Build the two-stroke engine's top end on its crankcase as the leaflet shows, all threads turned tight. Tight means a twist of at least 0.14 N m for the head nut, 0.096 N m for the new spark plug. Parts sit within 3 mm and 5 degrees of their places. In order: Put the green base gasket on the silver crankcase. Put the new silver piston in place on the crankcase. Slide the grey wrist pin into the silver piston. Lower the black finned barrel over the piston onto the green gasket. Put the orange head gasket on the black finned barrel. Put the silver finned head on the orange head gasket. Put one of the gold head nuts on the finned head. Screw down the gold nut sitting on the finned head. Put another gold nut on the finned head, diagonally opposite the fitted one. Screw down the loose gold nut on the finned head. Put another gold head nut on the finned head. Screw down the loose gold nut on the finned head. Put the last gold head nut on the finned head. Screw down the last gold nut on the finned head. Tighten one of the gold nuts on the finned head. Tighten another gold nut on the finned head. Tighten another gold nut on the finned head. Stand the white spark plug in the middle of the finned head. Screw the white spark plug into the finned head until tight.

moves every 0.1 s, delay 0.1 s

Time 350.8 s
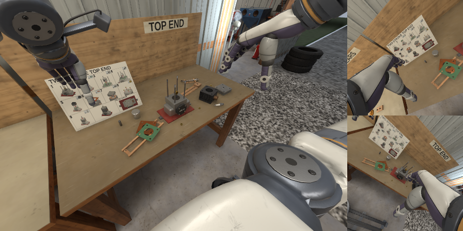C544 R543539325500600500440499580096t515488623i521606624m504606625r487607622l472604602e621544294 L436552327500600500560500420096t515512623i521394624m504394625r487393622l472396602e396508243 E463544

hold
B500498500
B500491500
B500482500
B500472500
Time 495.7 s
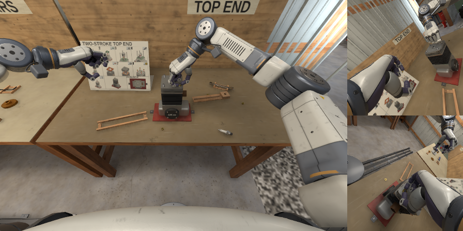C551 R506588363500600500404500470002t518534606i518558608m506544570r490540563l479540557e582555316 L429569362536587535439550439020t517478606i517429608m506457574r490460566l479461559e362550259 E500550

R503501500500552500500i502492496m500500497r500500497l500500498
R502501500500550500500
R502501499500549500500m500500497r500501497l500501498
R502501499500547501500
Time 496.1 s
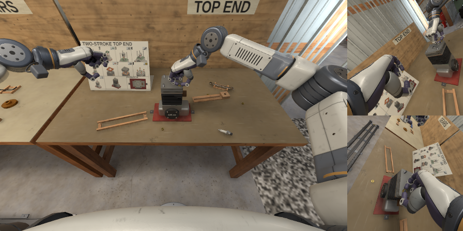C551 R506588364501600500412501547002t518534606i519558608m506544567r490540559l479540554e597549309 L429569362536587535439550439020t517478606i517429608m506457574r490460566l479461559e362550259 E500550

R502501498500549500500m500500497l500501498
R502501498500550500500
R501501498500553499500m500501498r500501499l500501498
R501502498500556499500
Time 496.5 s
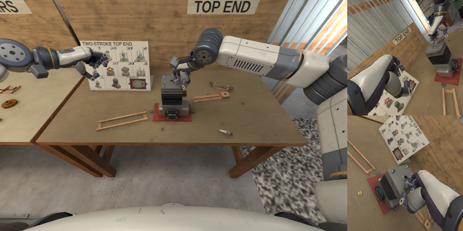C551 R507587363499600500462500592001t518535605i519558608m506544563r490541557l478541552e593543311 L429569362536587535439550439020t517478606i517429608m506457574r490460566l479461559e362550259 E500550

R501502498500559499500
R500501498500559499500r499501499e450492516
R500501498500559499500e446488513
R500502498500559499500e444474507
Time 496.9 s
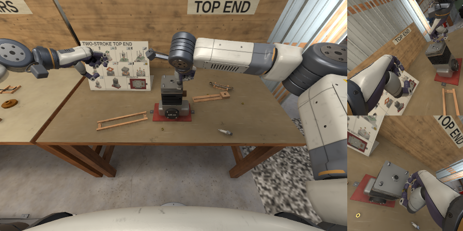C551 R507588363499600500542501591002t518535605i519558608m506545563r490542556l478542551e574539317 L429569362536587535439550439020t517478606i517429608m506457574r490460566l479461559e362550259 E500550

R500502498500560499500e440465501
R500501499499560498500e441468496
R499500499500560499500
R500501500500559500500e453503499
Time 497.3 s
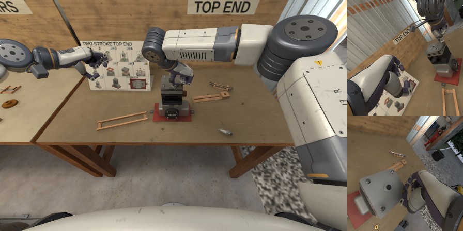C551 R507588362500600500595500530002t518534605i520558608m506545563r490542556l478542551e552529317 L429569362536587535439550439020t517478606i517429608m506457574r490460566l479461559e362550259 E500550

R500501500500557500500e455499494
R500501500500549499500e458494491
R500501500500542500500e463495491
R500500500500534501500t501504499i501494497e470497491
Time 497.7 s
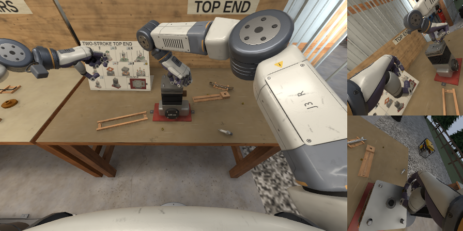C551 R506588362501600500590499457002t518534605i519558608m506545563r490542556l478542551e536528313 L429569362536587535439550439020t517478606i517429608m506457574r490460566l479461559e362550259 E500550

R500500501500520501500t500501500i500499499
Rt500498500i500502500
R501501500500501500500t500496501i499504500
Rt500494501i499508500m500500501r500500501l500500501
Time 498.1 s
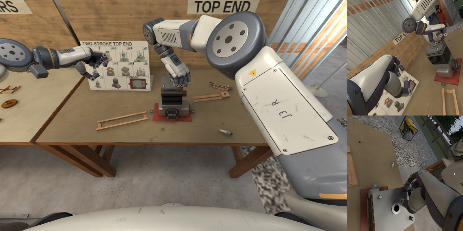C551 R506588362500600500577500436003t517534606i520558608m506545563r490542556l478542551e531528312 L429569362536587535439550439020t517478606i517429608m506457574r490460566l479461559e362550259 E500550

R500500500t500493502i499506500m500499506r500500503l500498504
Rt500498500r500499504l501497504
Ri499500499m500500506r500498507l501499503
R500500500500493500500t500502499m500500506r500500504l501498503
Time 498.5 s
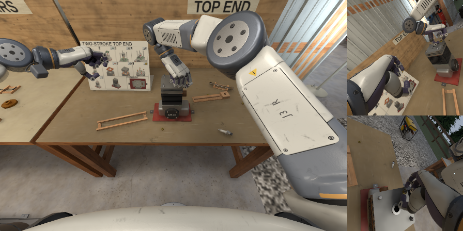C551 R506588362500600500577500436012t517527607i518565608m506544568r490542559l478540554e531528312 L429569362536587535439550439020t517478606i517429608m506457574r490460566l479461559e362550259 E500550

R502499500500472500500m500500505r500501504l501498503e517487501
R503498499499452500500r500500502l501499503e534485504
R502497499500442500500m500500502r500500502e547493508
R501498501500440500500e549497506
